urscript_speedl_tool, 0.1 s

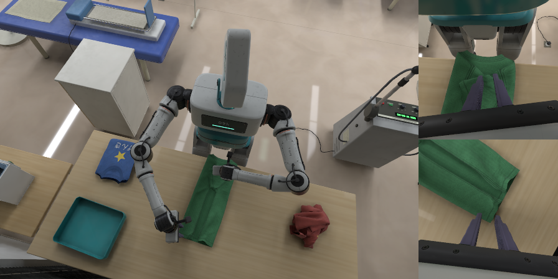R -110 1251 134, 18 98 -3, 6 -4 -100, 33. L 112 1269 467, 1 91 41, 100 0 -3, 25. Base. Camera 2100, 2 89 46, 100 -2 0

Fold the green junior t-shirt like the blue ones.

speedl(in_tool([-0.007, -0.016, 0.007, 0.01, 0.09, 0.21]), a=5) # right
rq_move(189) # right
speedl(in_tool([-0.079, 0.000, -0.118, 0.24, -0.02, -0.54]), a=5) # left
rq_move(201) # left
set_base([0.000, 0.000, 0.00])
